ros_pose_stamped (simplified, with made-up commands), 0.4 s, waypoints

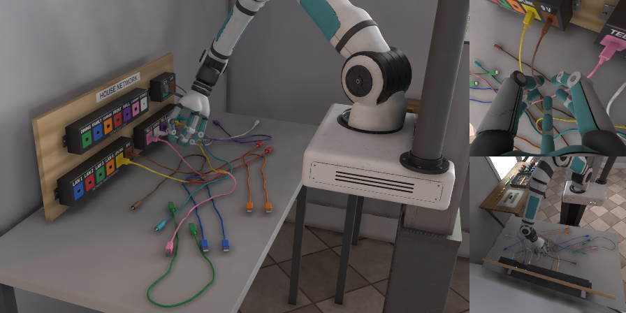R 610 -167 99, 26 46 -85, -41 -75 -53, 30, tips 0 -23 147, 22 -7 146, 13 19 147, -13 18 147, -22 -7 147. Base. Camera -9 1155 707, 29 -86 -41, -94 -33 3
pose: {position: {x: 0.6103, y: -0.1671, z: 0.0985}, orientation: {x: -0.932, y: 0.240, z: -0.072, w: 0.264}}
gripper: {position: 0.0298}
thumb: {thumb_x: 0.0000, thumb_y: -0.0230, thumb_z: 0.1467}
index: {index_x: 0.0219, index_y: -0.0073, index_z: 0.1465}
middle: {middle_x: 0.0133, middle_y: 0.0186, middle_z: 0.1469}
ring: {ring_x: -0.0134, ring_y: 0.0184, ring_z: 0.1466}
little: {little_x: -0.0223, little_y: -0.0072, little_z: 0.1466}
base: {forward: 0.0000, left: 0.0000, turn_left: 0.000}

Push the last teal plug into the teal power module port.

pose: {position: {x: 0.6074, y: -0.1450, z: 0.0785}, orientation: {x: -0.975, y: 0.020, z: -0.005, w: 0.221}}
gripper: {position: 0.0295}
thumb: {thumb_x: 0.0000, thumb_y: -0.0236, thumb_z: 0.1468}
index: {index_x: 0.0218, index_y: -0.0074, index_z: 0.1465}
middle: {middle_x: 0.0140, middle_y: 0.0192, middle_z: 0.1466}
ring: {ring_x: -0.0139, ring_y: 0.0189, ring_z: 0.1463}
little: {little_x: -0.0228, little_y: -0.0073, little_z: 0.1464}
base: {forward: -0.0001, left: 0.0000, turn_left: 0.000}
